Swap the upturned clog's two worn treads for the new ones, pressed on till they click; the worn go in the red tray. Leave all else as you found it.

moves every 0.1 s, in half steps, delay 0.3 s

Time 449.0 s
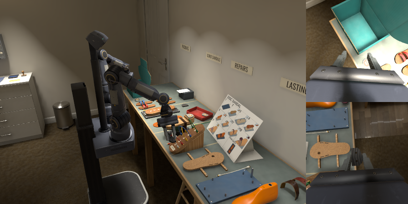C524 R521689530516589458406501466034e443604570 L441693797514587548596500472065e396605711

B495540500
B495534499
B496527499
B497520500
B499513500
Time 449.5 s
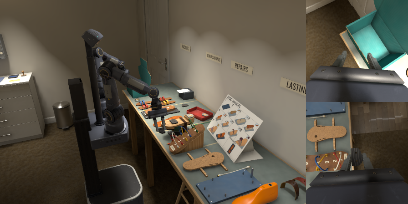C524 R507690556516589458406501466034e429604598 L428693823514587548596500472065e381605739

B500507500
B502507500
B505515500
B508528500
B512539500
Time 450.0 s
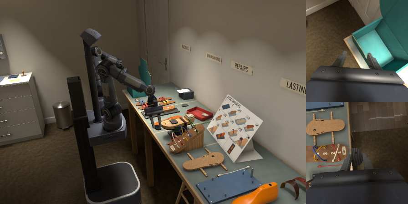C524 R503690563516589458406501466034e426604604 L425693830515587548596500471065e379605744

B515548500
B518555499
B519560499
B519560500
B518559500
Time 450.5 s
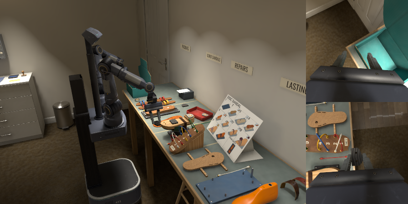C524 R503690579516589458406501466034e425604621 L424693846514586548596500471065e378605761

B518557500
B516550500
B513541500
L500498496500500500500 B510531500
R500502498500502500500 B506520500
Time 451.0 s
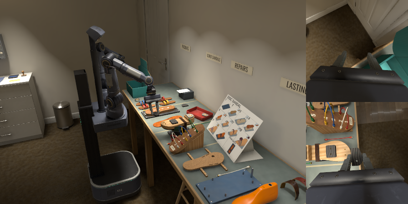C524 R501690614516589457406500466034e424604655 L423693881515587548596500471065e377605795

hold
hold
hold
hold
hold
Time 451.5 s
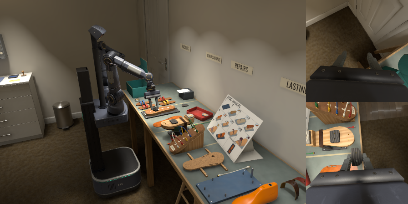C524 R501689629515589457405500467034e423604670 L423693896515587548596500471065e376606810

hold
R512510490
R526518478
R536530470
R536536470
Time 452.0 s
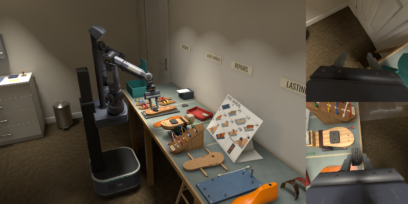C524 R501690628515589457406500467034e424604668 L423693895515587548596500471065e376605810

R530534476
R524526482
R516516488
R510512492
R504506494
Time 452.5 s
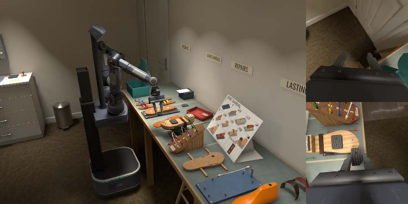C524 R510697621515589457405500467034e435608660 L423693895515587548596500471065e376605810

R502504498500502500500
hold
hold
hold
hold
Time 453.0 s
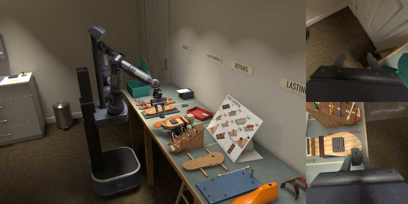C524 R512699620515589457405500468034e437609659 L423693895515587548596500471065e376605810

hold
R508506480500498500500
R516510460
R519516452500498500500
R516516458
R510518474
R506518488
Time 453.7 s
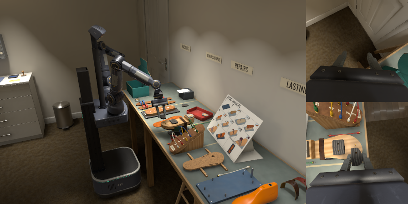C524 R514700616515589457406500467034e439610657 L423693895515587548596500471065e376605810

R502512496
R500508498500498500500
R498510500
R498516500
R500518500
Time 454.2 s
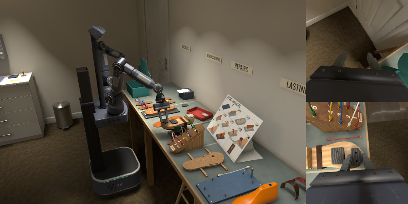C524 R517704609515589457406500467035e443613653 L423693895514587548596500471065e376605810

R500516500
R498510500
hold
hold
R500510498
